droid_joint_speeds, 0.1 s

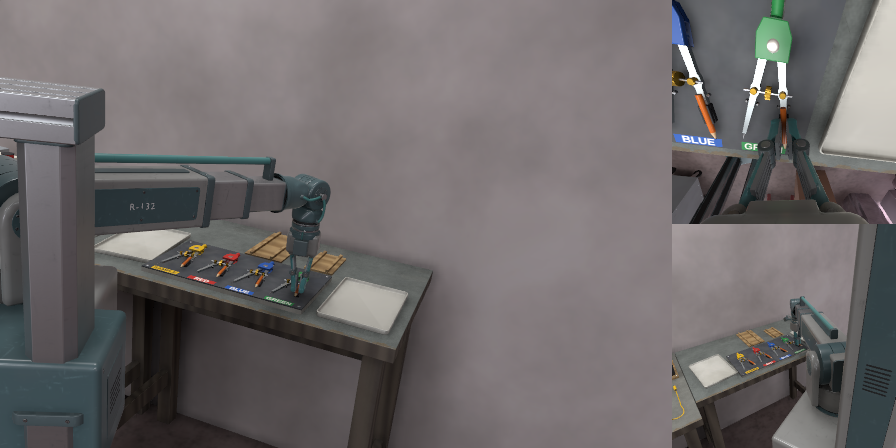R joints 51 85 77 77 0 -86 -37, 436 -473 40, 0 0 -100, -24 -97 0, 7. Torso joints 606. Base. Camera -797 -334 607, 94 -16 -31, -12 -98 13

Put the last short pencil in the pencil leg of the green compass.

[0.00, 0.01, -0.001, 0.000, 0.00, -0.01, 0.00, 0.79, 0.000, 0.000, 0.000, 0.00]
